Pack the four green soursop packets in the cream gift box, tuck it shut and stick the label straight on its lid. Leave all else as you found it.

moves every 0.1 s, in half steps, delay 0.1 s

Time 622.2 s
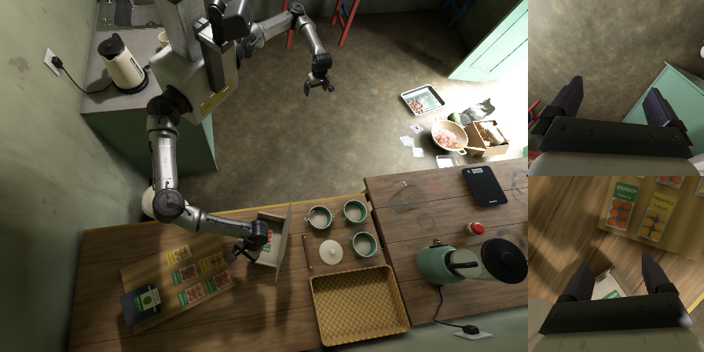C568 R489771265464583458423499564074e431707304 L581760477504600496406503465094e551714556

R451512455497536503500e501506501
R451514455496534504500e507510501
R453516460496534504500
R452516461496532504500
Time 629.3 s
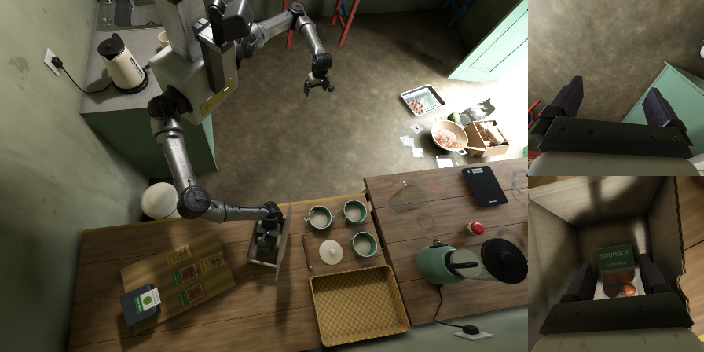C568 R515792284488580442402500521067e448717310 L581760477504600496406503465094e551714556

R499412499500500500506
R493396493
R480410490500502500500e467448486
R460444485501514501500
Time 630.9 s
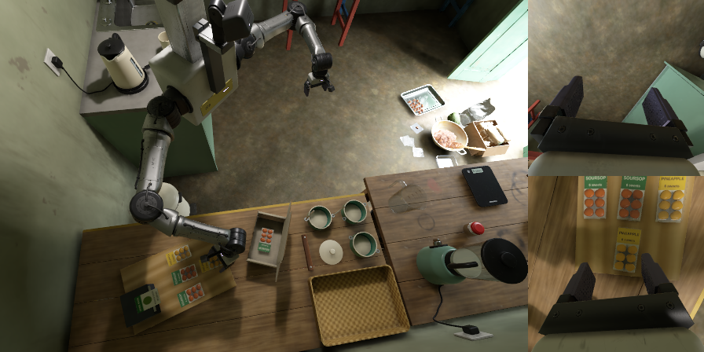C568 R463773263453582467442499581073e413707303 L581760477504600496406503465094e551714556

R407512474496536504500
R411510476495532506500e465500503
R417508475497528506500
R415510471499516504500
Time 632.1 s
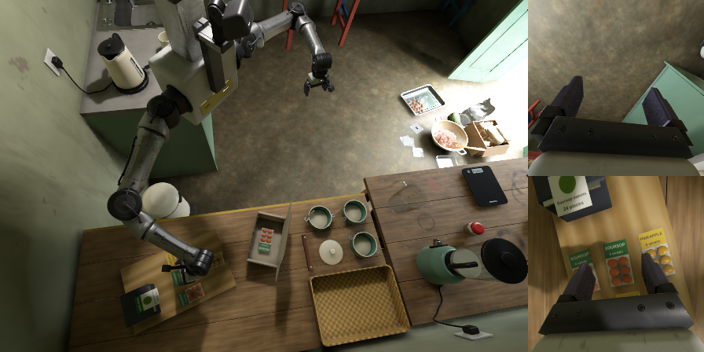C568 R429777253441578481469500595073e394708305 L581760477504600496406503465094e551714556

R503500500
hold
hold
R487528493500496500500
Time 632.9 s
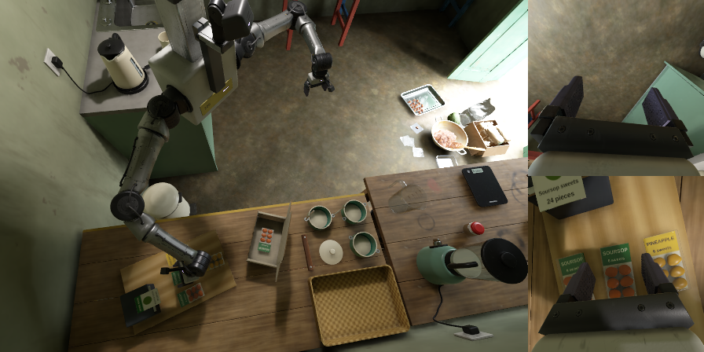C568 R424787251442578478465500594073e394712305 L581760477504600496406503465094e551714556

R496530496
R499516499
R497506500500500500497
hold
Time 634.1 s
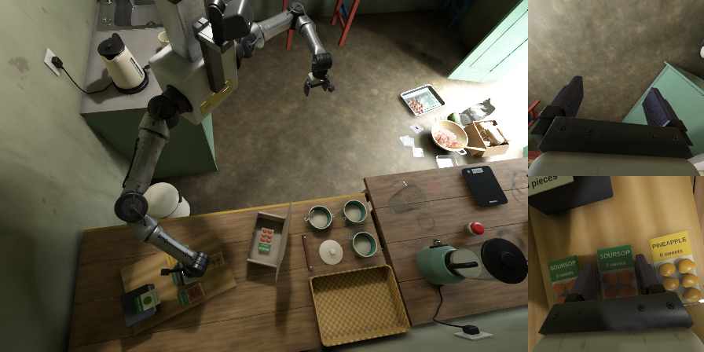C568 R423793250442578478464500593055e396715305 L581760477504600496406503465094e551714556

R500500500500500500497
R500492500
R504456501e490474499
R511422502e480464501
R534422510501492499500
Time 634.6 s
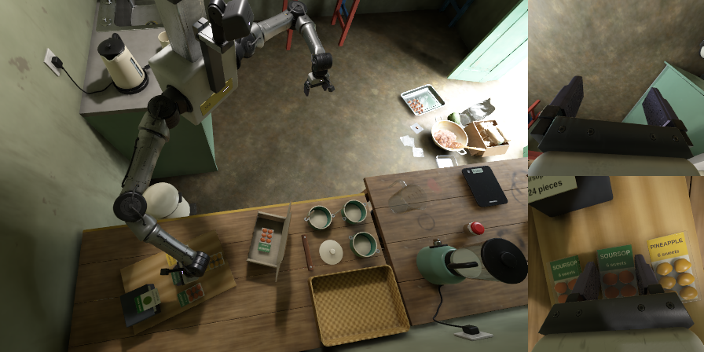C568 R423789250442578478464500593055e395712305 L581760477504600496406503465094e551714556

R558444523503482497500
R579464532503474497500
R591474534503470497500
R596478534504468496500
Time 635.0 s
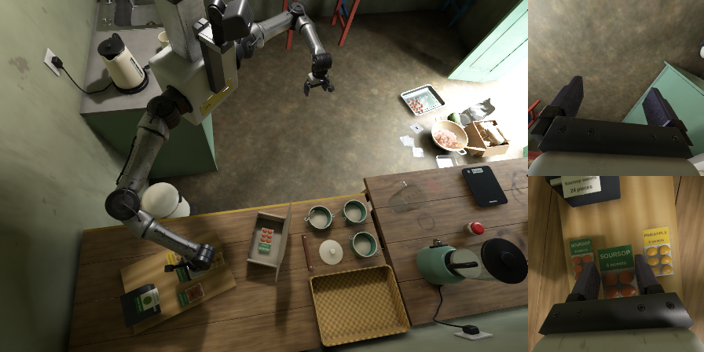C568 R432777254445579473456500590055e394708305 L581760477504600496406503465094e551714556

R595480535504468496500
R594482537503470497500e545488492
R595484535501470499500
R596482537499468499500
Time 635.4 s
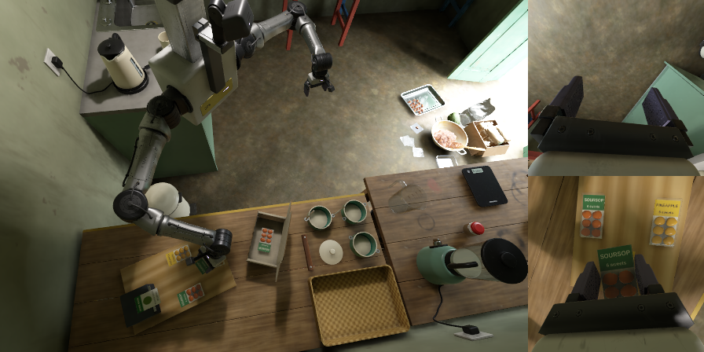C568 R455772262456582462434499575055e402706303 L581760477504600496406503465094e551714556

R596482537499468499500
R595486535499470499500
R596490537500470500500e564492499
R596494537499468501500e568492503
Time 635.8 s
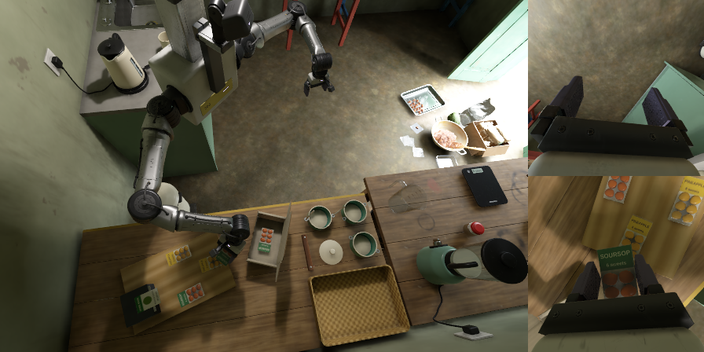C568 R476768271467581452418500557055e414705302 L581760477504600496406503465094e551714556

R596496537496468502500e571496505
R595500535496468502500e568500508
R592504536496468502500e568502511
R584512533496474502500e566504514
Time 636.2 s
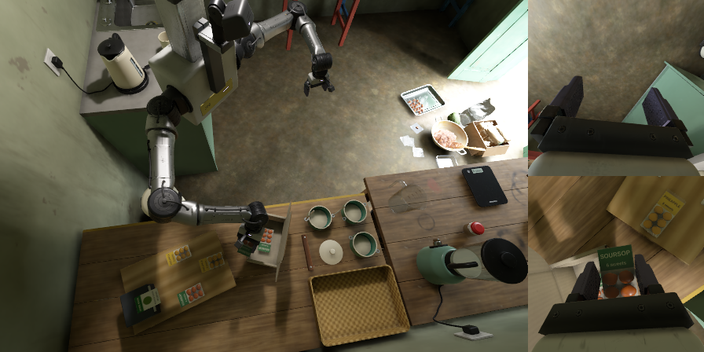C568 R497767279479580444406500535055e430704304 L581760477504600496406503465094e551714556

R569516528497480500500
R540512515499488501500
hold
R499500499
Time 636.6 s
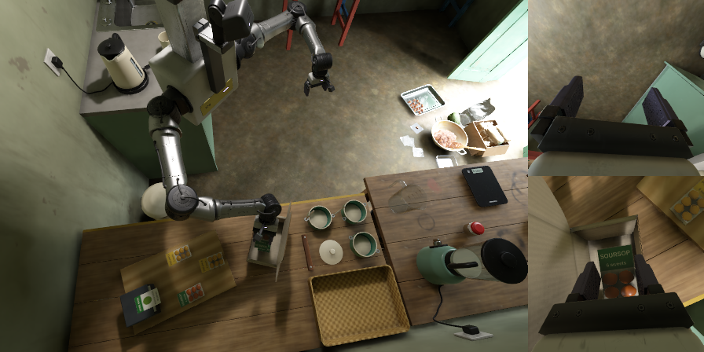C568 R512770285487578439402499521055e442705307 L581760477504600496406503465094e551714556

hold
R500500500500500497500
hold
R500500500500500500500
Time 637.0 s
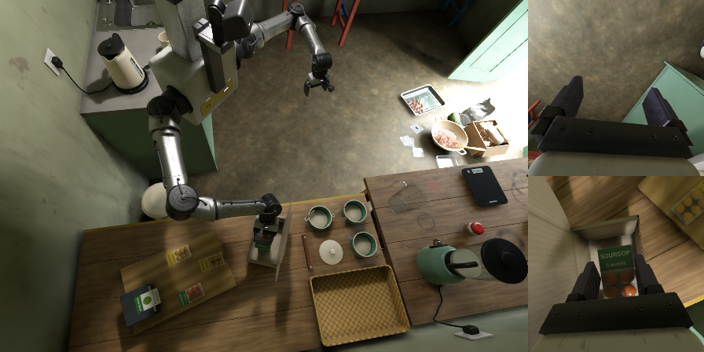C568 R512770285487578439402499520055e441705306 L581760477504600496406503465094e551714556

hold
R503504500
R513530498
R522558496
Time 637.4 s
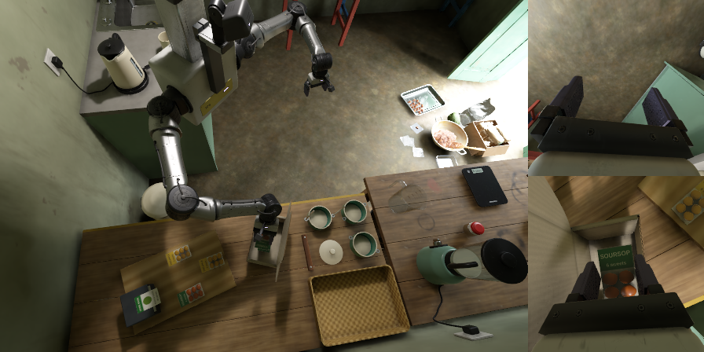C568 R512770285487578439402500520055e442705307 L581760477504600496406503465094e551714556

R518572498
R507568498
R499552499
R497534500500500500512
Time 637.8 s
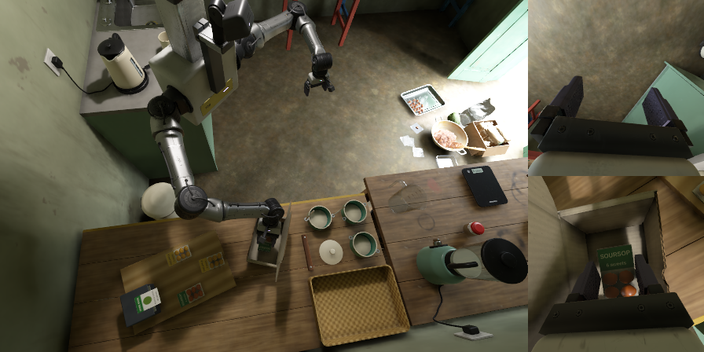C568 R516784284487578439402500520055e447714309 L581760477504600496406503465094e551714556

R500516500
hold
hold
hold
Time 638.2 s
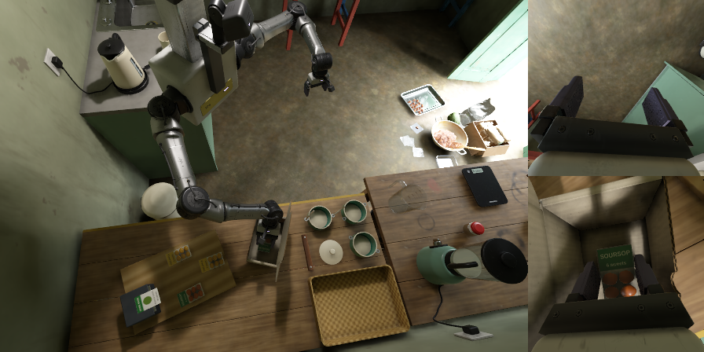C568 R515789284487578439402500521057e448716310 L581760477504600496406503465094e551714556

hold
hold
hold
R500456500
R499414499500500500507e485448489
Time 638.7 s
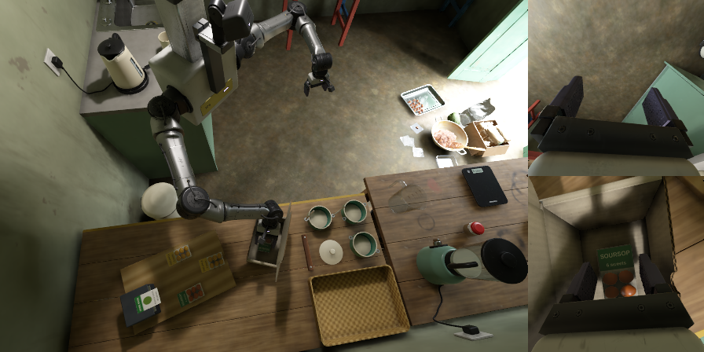C568 R515789284487578439402500520067e448716309 L581760477504600496406503465094e551714556

R484408488500502500500
R464428480500506500500
R438460470503518500500
R421484462504530498500
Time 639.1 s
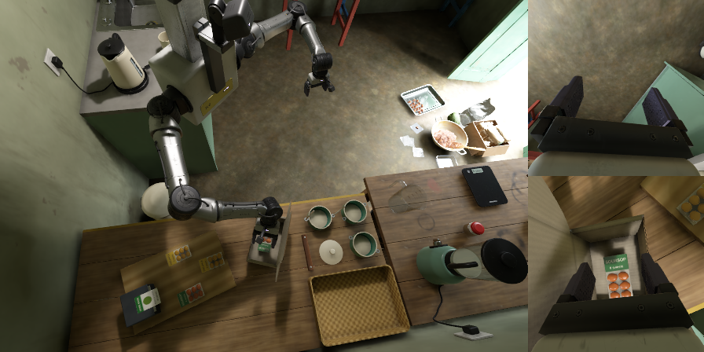C568 R512771282486578439402500522074e441706306 L581760477504600496406503465094e551714556

R412500454504532498500
R409504449503532500500
R408506446501532501500e444496493
R410508444501534501500
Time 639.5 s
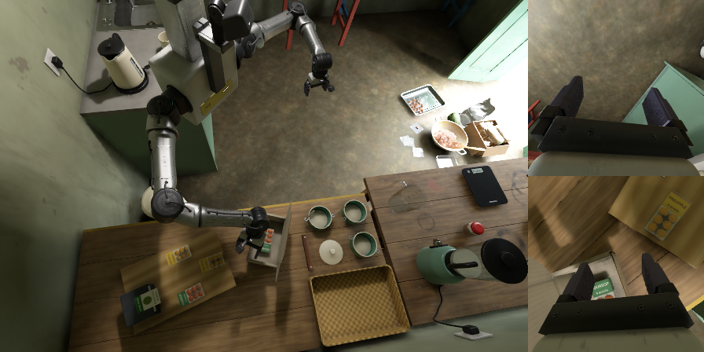C568 R493769272474580446410500544074e428706304 L581760477504600496406503465094e551714556

R414508443500534500500
R414510440499534501500
R415510439500536503500
R418510438497536503500
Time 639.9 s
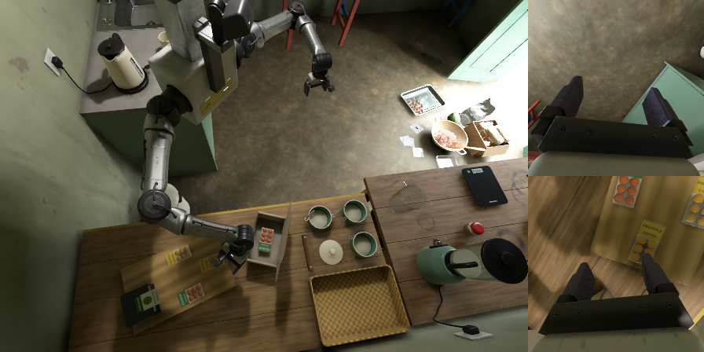C568 R474771259461580455424499565074e418707303 L581760477504600496406503465094e551713556

R419512437496534504500
R420514440496534504500
R424512444496532504500e503510500
R427510447496528504500e504508501
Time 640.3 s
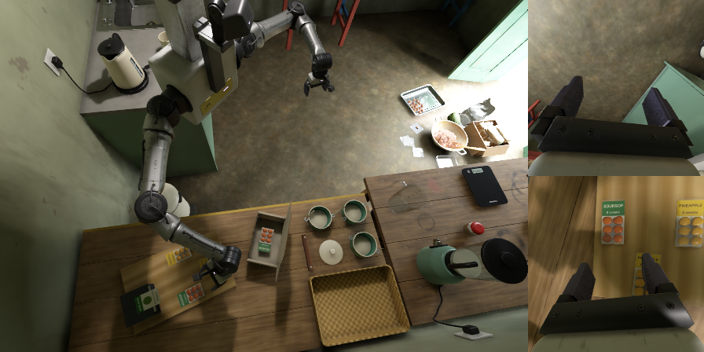C568 R456774246448578466444499583074e415710303 L581760477504600496406503465094e551713556

R427508444496516502500e499508499
R427510447
R450506465499500501500
hold
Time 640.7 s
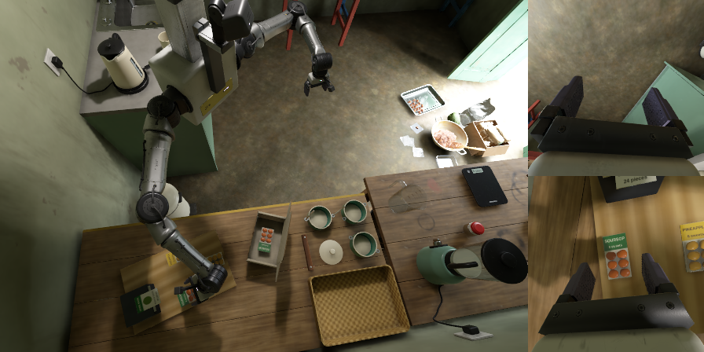C568 R440776234442577472456500590074e415712303 L581760477504600496406503465094e551714556

hold
hold
hold
hold
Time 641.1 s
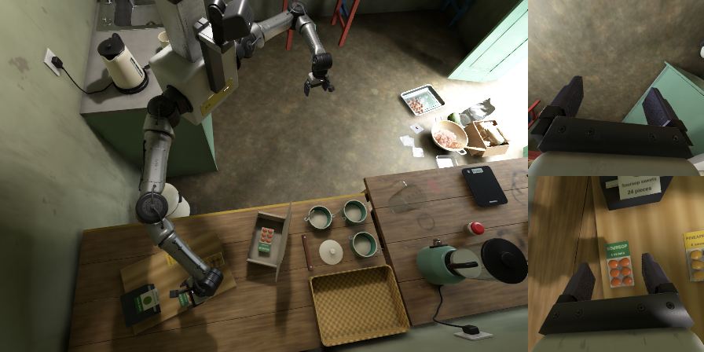C568 R438777232442576472456500590074e414712303 L581760477504600496406503465094e551714556

R488530495
R477558490
R476564491
R483554492500500500497
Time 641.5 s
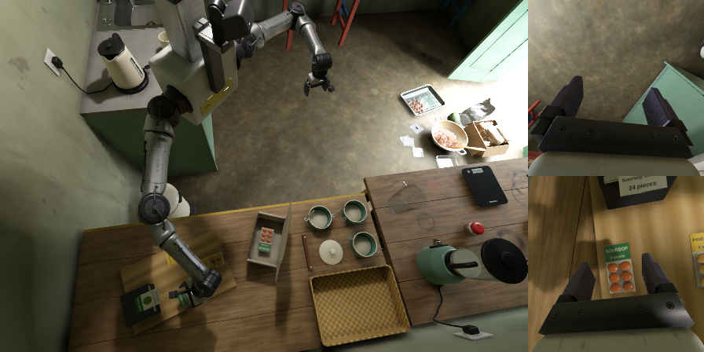C568 R435783231442576472456500590074e415716303 L581760477504600496406503465094e551714556

R490540493
R496528496
R499516499
R499508499500500500497
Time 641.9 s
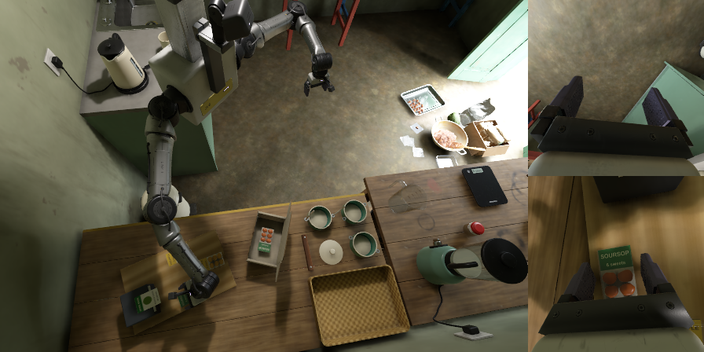C568 R432792230442576472456500590071e419722304 L581760477504600496406503465094e551714556

hold
R500500500500500500497
hold
R500500500500500500497
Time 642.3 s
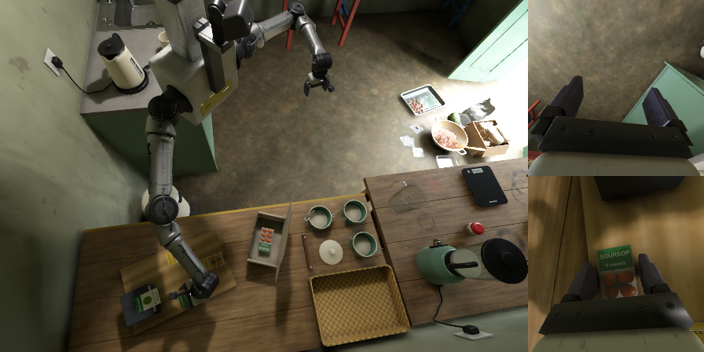C568 R432793229442576472456500590065e419722304 L581760477504600496406503465094e551714556

hold
R500500500500500500497
hold
R500498500500500500497
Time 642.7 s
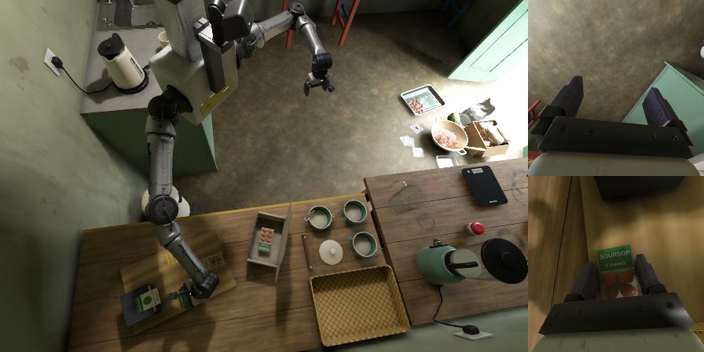C568 R432793229442576472456500590059e419723304 L581760477504600496406503465094e551714556

hold
R500500500500500500497
hold
R500494500
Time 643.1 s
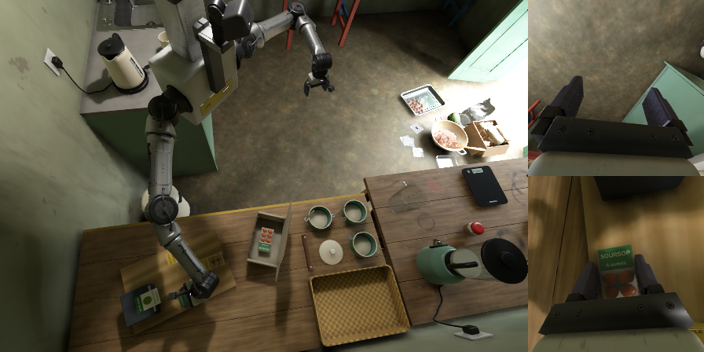C568 R432793229442576472456500590055e419722304 L581760477504600496406503465094e551714556

R503458503
R510422507501498499500
R531420520501490499500
R554442536501482499500e471454496
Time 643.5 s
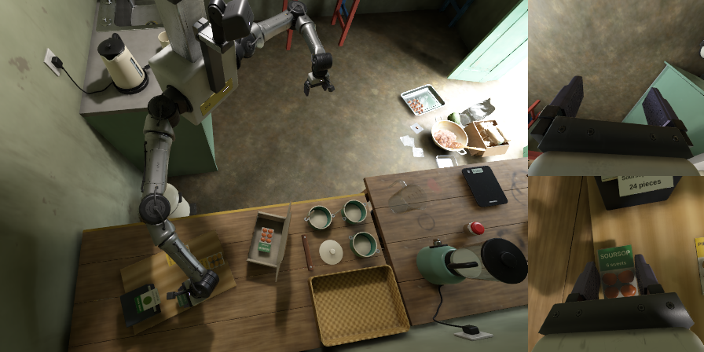C568 R434782231443577471455500589055e415717303 L581760477504600496406503465094e551714556

R574464549503476497500e486464498
R582476556504474496500e493476499
R583480557503472497500e501486499
R583482557503472497500e513484498
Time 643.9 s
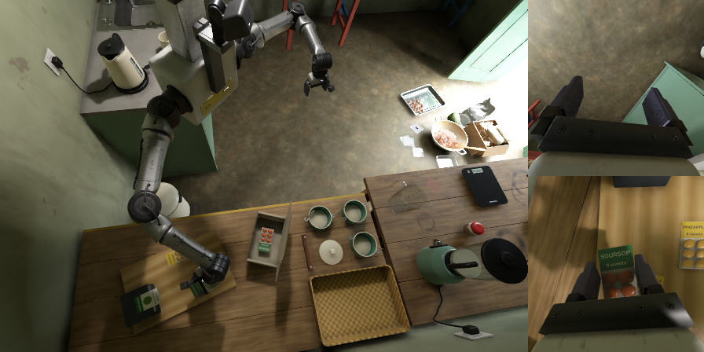C568 R450774242451578463439500579055e410709303 L581760477504600496406503465094e551714556

R586484557503472497500
R586482557501474499500
R583484557500474500500
R585484556500472500500
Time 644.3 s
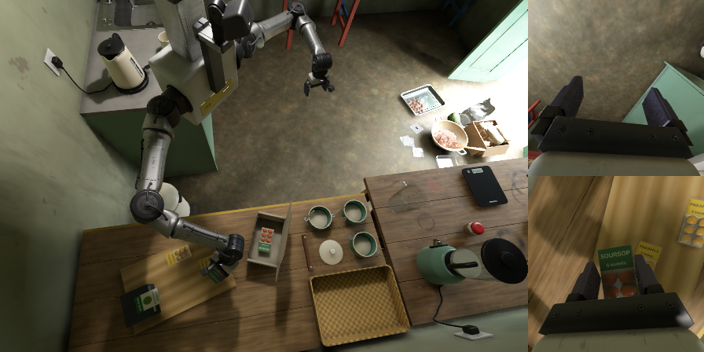C568 R468770254460579454424500565055e414706302 L581760477504600496406503465094e551714556

R586486557500472500500
R586488557499472499500
R585492559499472499500e550490502
R583496557499472501500
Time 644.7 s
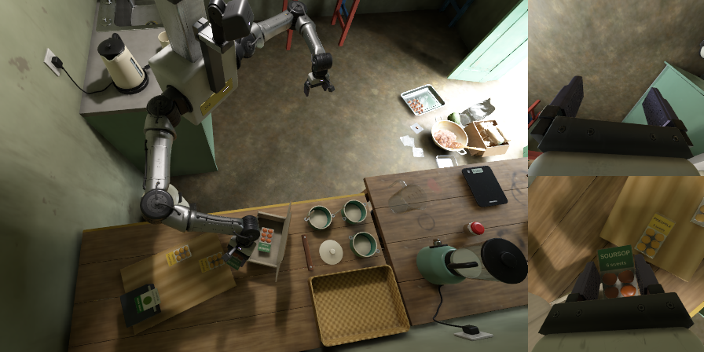C568 R487767267471579446412500547055e422705303 L581760477504600496406503465094e551714556

R585500556497472503500
R585506556496472502500
R577512555497474500500
R564516545497480500500
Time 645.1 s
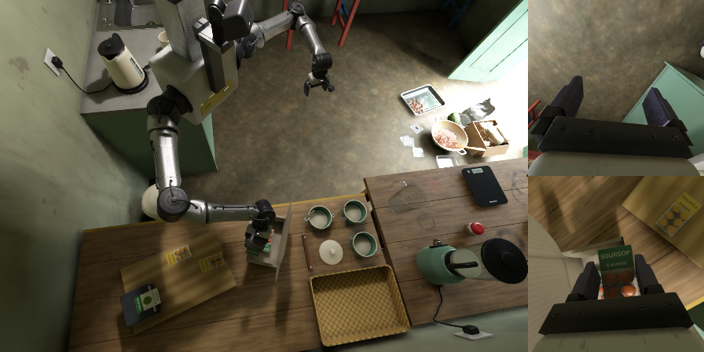C568 R503767278481577440405500530055e435705305 L581760477504600496406503465094e551714556

R536512525499490501500
R513504507500496500500
hold
hold
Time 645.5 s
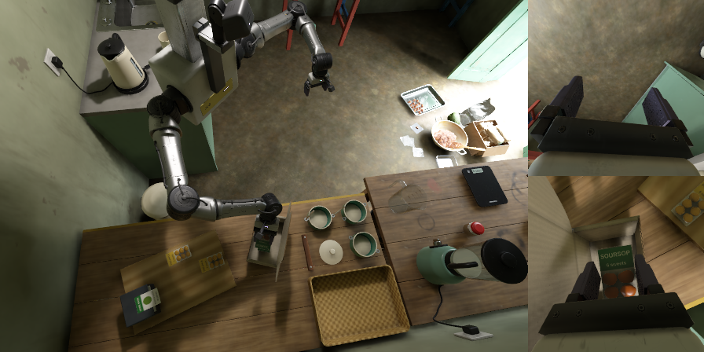C568 R512770284487577437402500520055e442706307 L581760477504600496406503465094e551714556

hold
hold
R513526498e519508506
R524552495e537524513
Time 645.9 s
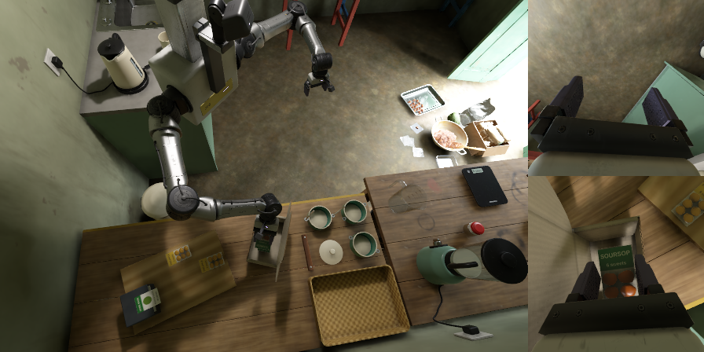C568 R512770284487577437402500520055e442706307 L581760477504600496406503465094e551714556

R518562498e530534511
R506556500e517530508
R499544499
R499528499500500500512
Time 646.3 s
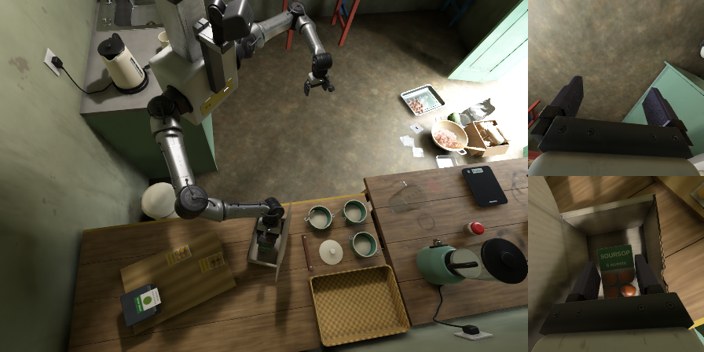C568 R515783284487577437402500521055e447712309 L581760477504600496406503465094e551714556

R501512501
hold
R500500500
hold
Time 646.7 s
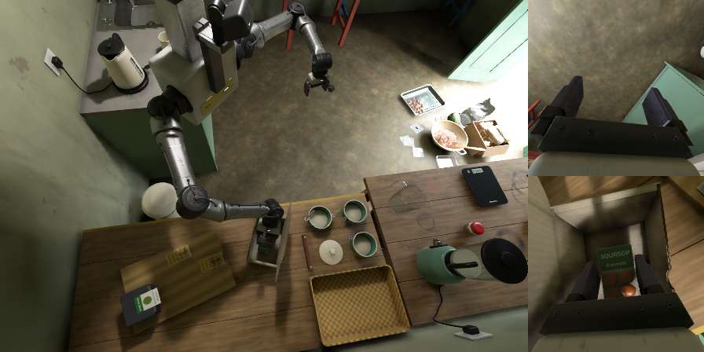C568 R515785284487577437402500520060e448714309 L581760477504600496406503465094e551714556

hold
hold
hold
R497466500
R494432500
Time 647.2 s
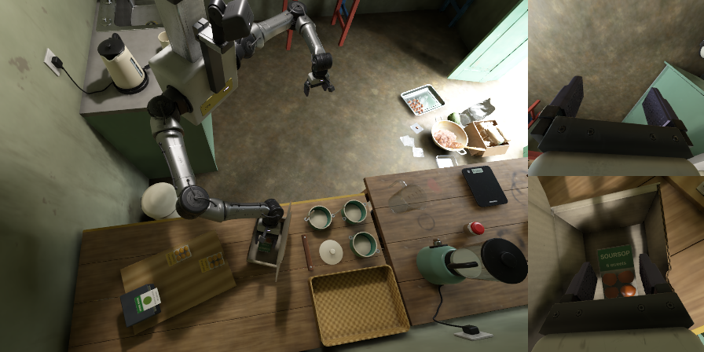C568 R515785284487577437402500520067e448714309 L581760477504600496406503465094e551714556

R482420502
R465430506
R452436511
R452442511
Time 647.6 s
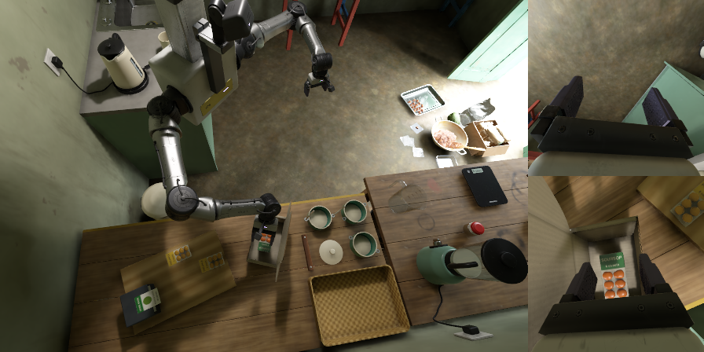C568 R511770284487577437402500520067e441706306 L581760477504600496406503465094e551714556

R471464506
R490488502
hold
hold
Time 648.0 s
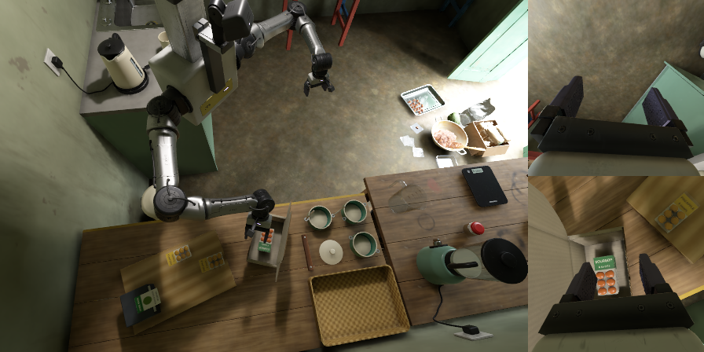C568 R505762286487577437402500520067e433702304 L581760477504600496406503465094e551714556

hold
hold
hold
R500500497
Re500494500
